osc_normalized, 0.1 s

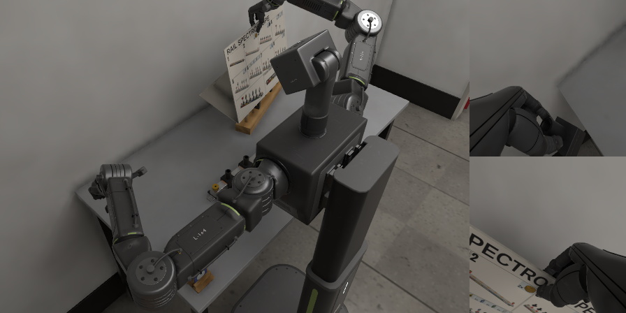R 532 -366 433, 0 -1 -100, 100 -1 0, 0, tips 12 32 104, 20 41 105, 4 44 104, -9 36 47, -18 35 43. L 443 393 230, 1 1 -100, -100 0 -1, 10, tips 13 -23 105, 14 -51 106, 5 -38 52, -8 -36 47, -18 -35 43. Base. Camera -297 689 1113, 47 -53 -71, -75 -66 -1

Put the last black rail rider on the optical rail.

[-0.011, 0.126, -0.002, -0.003, 0.001, -0.012, 0.99, 0.000, 0.000, 0.000, 0.000, 0.000, 0.000, 0.000, 0.000, 0.000, 0.000, 0.000, 0.000, 0.000, 0.000, 0.000, 0.001, 0.003, -0.001, 0.000, 0.000, 0.000, 1.00, 0.000, 0.000, 0.000, 0.000, 0.000, 0.000, 0.000, 0.000, 0.000, 0.000, 0.000, 0.000, 0.000, 0.000, 0.000, 0.000, 0.000, 0.000]
